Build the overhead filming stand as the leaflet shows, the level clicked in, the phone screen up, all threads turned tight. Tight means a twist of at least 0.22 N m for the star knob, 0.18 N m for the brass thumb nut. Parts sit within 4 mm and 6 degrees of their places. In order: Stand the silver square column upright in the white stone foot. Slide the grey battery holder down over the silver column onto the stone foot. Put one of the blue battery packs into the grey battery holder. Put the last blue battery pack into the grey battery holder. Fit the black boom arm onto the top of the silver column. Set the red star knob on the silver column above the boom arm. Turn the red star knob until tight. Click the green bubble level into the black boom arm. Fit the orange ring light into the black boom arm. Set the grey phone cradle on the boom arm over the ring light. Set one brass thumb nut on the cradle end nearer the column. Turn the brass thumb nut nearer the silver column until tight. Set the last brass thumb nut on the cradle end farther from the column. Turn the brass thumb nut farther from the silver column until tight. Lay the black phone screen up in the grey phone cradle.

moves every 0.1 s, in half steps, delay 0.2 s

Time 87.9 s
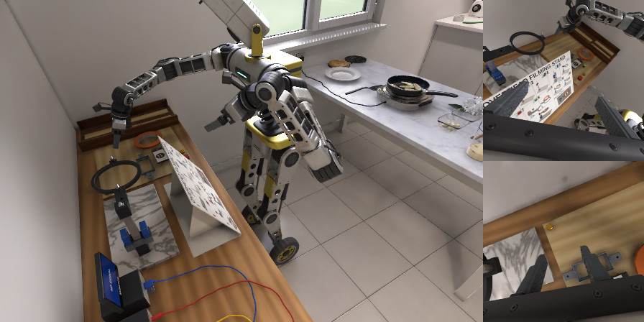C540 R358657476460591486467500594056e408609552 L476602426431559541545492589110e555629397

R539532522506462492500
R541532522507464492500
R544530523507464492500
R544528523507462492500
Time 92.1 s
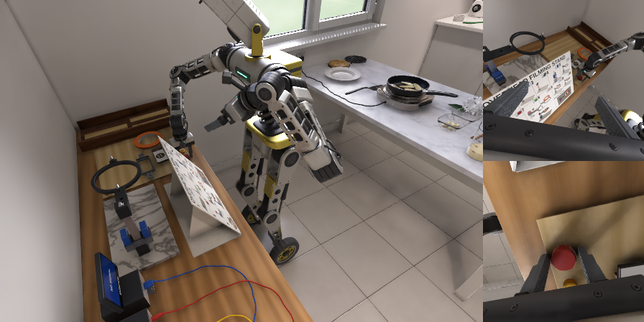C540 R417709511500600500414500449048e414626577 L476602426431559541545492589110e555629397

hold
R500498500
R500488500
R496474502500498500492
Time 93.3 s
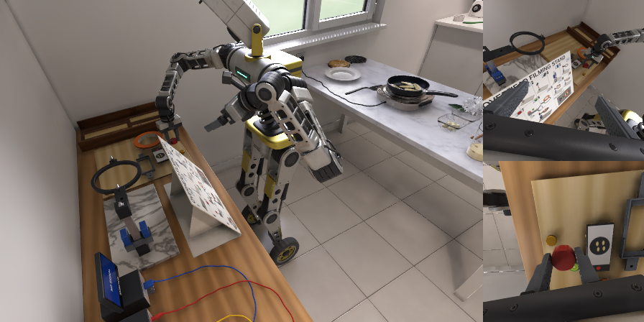C540 R402688523500600500422500437037e415613591 L476602426431559541545492589110e555629397

R426436561502480500500
R428438563502480500500
R428440565500482500500
R428440565500482500500
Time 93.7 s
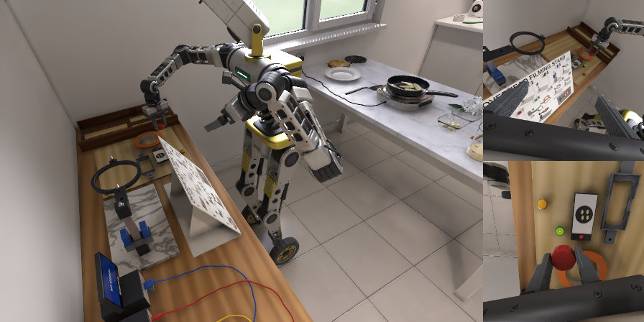C540 R386674535500600500432500427037e418607599 L476602426431559541545492589110e555629397

R428442568500480500500
R430442568502480500500
R432444572502480502500
R435446576500478502500e496480498
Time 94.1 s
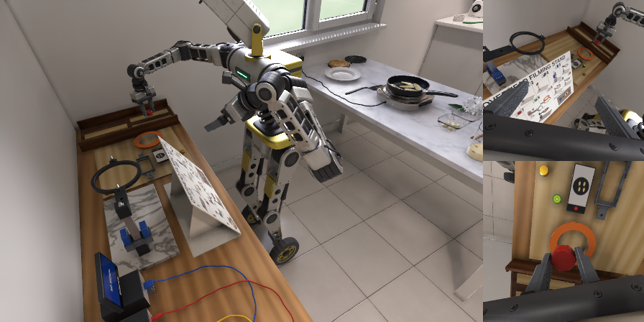C540 R370661550501600500442500418037e420603602 L476602426431559541545492589110e555629397

R441448584500476500500e498480494
R447450587500474500500e496482492
R455456591502472502500e494484492
R461460589502474502500
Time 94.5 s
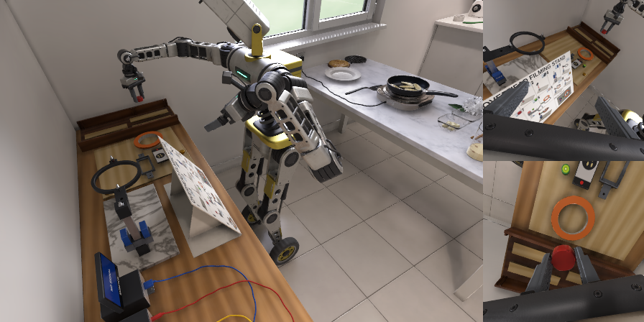C540 R357649566500600499456500410037e420599601 L476602426431559541545492589110e555629397

R474470574502478500500
R485480553502484500500
R494490526
hold
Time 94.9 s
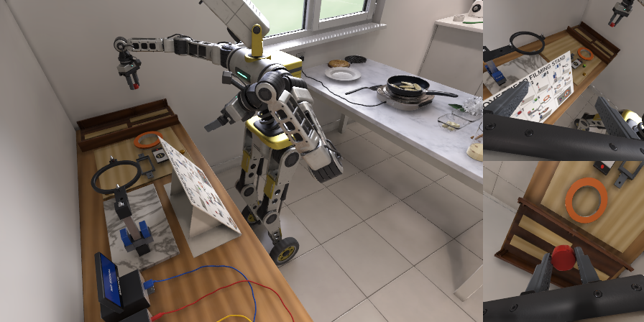C540 R349641584500600500473500404037e418596599 L476602426431559541545492589110e555629397

R498500500
hold
hold
hold
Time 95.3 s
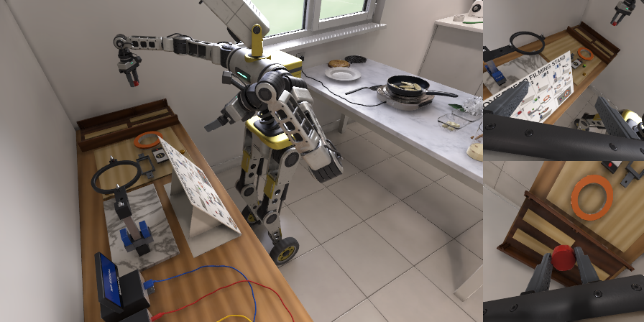C540 R348639588500600500476500403037e418595599 L476602426431559541545492589110e555629397

B500500504
B500500512
B500500521
R500500498500498500500 B500500529
R500500498 B500500536
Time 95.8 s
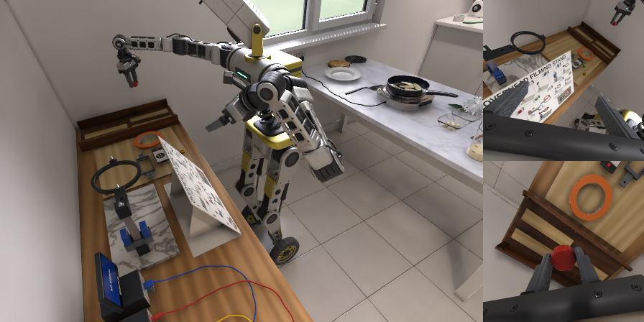C540 R347640585500600500477500403037e417595597 L478602426430559540544492589110e557629397

R500500498 L502500500 B500500544
B500500551
R500498498 B500500558
B500500564
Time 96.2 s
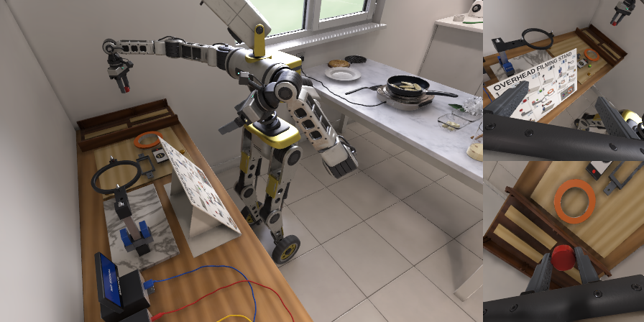C540 R341640567500600500489500401037e409595586 L487602422426559532535492593110e569629402

R500500498 B500500569
R500500498 L502500498 B500500573
B500500577
B500500581
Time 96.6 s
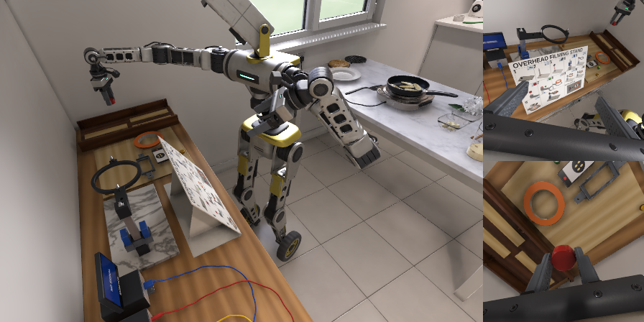C540 R335640532500600500507500400037e398595564 L506602417421559518517492598110e590629413

B500500583
B500500584
B500500584
B500500584
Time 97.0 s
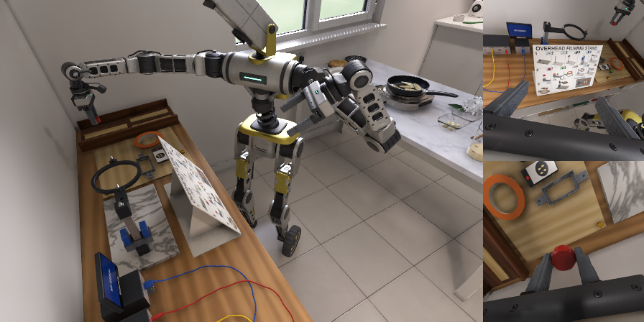C540 R336640488500600500530500405037e391595534 L530602417419559499493492599110e612629432

B500500583
B500500581
B500500578
B500500574
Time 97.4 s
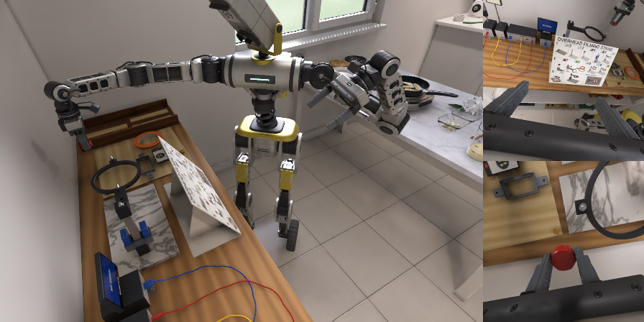C540 R349640443500600501553500415037e390595501 L554602423422559479469492595110e630629458

B500500570
B500500565
B500500559
B500500552
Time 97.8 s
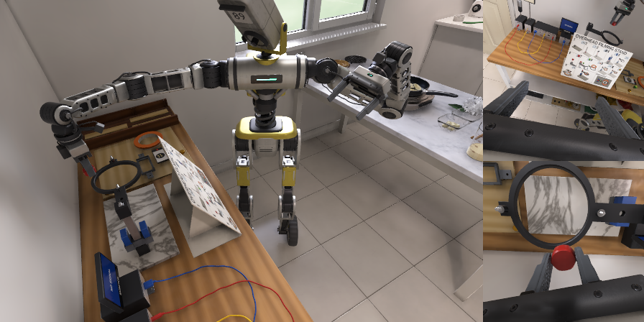C540 R367640411500600501569500427037e397595473 L572602431428559464451492587110e641629484

R498500501 L497500499 B500500545
B500500537
R498500501 B500500529
R498500501 B500500521
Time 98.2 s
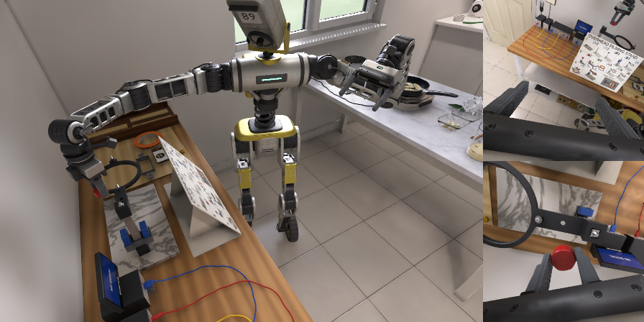C540 R389640385500600500581501441037e406595454 L587602442436559452436492576110e644629504

B500500513
R497500503 L499500498
hold
R498500501
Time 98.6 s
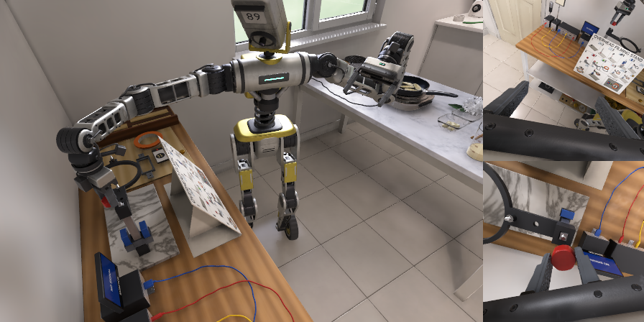C540 R398640377500600500585500447037e410595447 L592602447439559447431492571110e645629512

hold
hold
hold
R501500502
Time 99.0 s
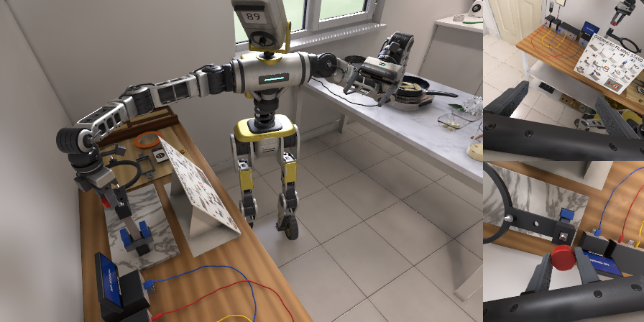C540 R398640377500600500585500447037e410595447 L592602447439559447431492571110e645629512

R508504510
R515510516
R516514519
R516518517
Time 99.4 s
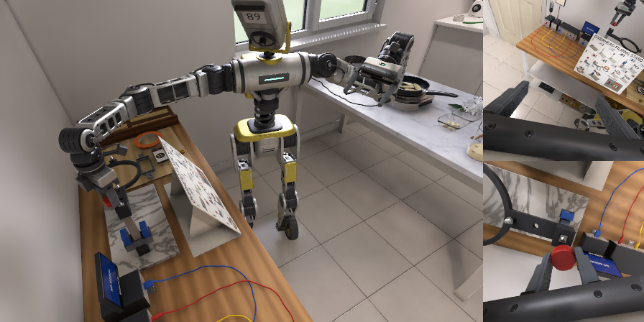C540 R399640378500600500585500447037e409596448 L592602447439559447430492571110e645629512

R511518511499500498500
R503514503
R498512501
R500510500500508500500
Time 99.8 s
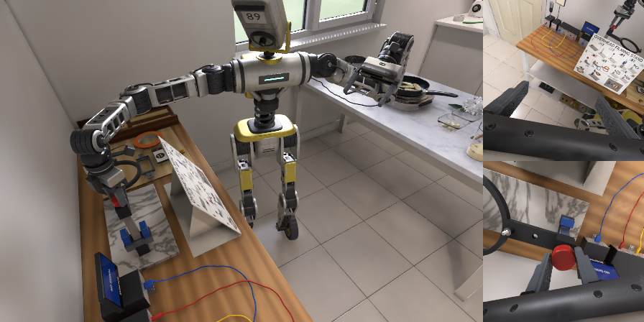C540 R402644381500600500585500447037e406597452 L592602447439559447430492571110e645629512

R500506500500544500500
R500504500500582500500
R500504500502602499500
R500504500502608499500
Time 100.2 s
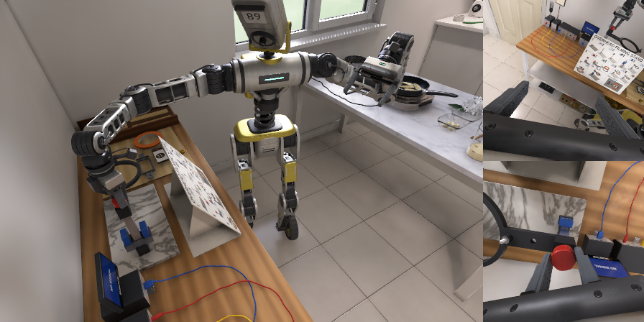C540 R402645381500600499572499430037e406598453 L592602447439559447430492571110e645629512

R498504501501610502500
R498504501501608502500
R498504501503608501500
R498504501503610501500
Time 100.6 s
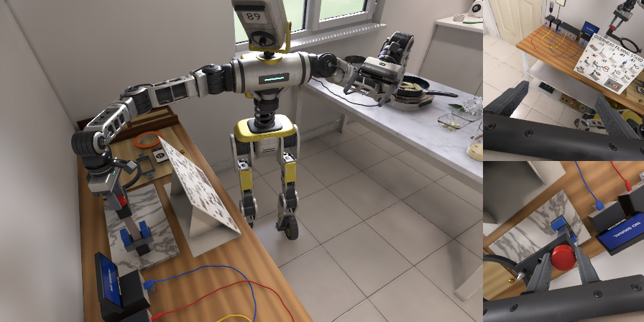C540 R402645381501600499512499401037e406598453 L592602447439559447430492571110e645629512

R500504500503610501500
R500504500501608502500e503494501
R499504503501608502500
R498504501500608500500
